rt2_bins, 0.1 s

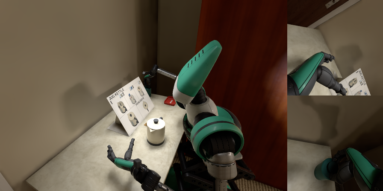R 361 -679 114, 0 0 -100, 51 -86 0, 38, tips 13 18 125, 24 71 125, 6 70 125, -10 43 56, -22 42 51. L 504 140 173, 16 -98 13, -96 -12 27, 96, tips 15 12 123, 21 -106 124, 4 -106 125, -13 -107 122, -28 -104 102. Base. Camera 387 657 705, 1 -89 -46, -100 0 -2

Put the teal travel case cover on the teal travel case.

0 128 129 129 127 129 172 119 129 124 128 128 132 128 128 133 128 128 127 131 128 127 129 128 128 128 128 128 128 0 128 128 128 128 128 128 128 128 128 128 128 128 128 128 128 128 128 128
